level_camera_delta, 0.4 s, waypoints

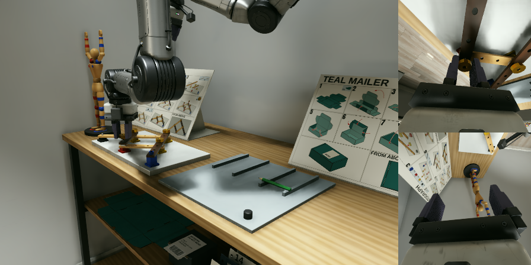R -128 -60 1193, -35 93 13, -50 -6 -86, 94. L -251 259 978, 1 100 0, 99 -1 -10, 26. Camera 336, 0 25 97, 100 1 0

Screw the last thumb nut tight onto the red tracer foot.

R500500500 L500509501499481501475
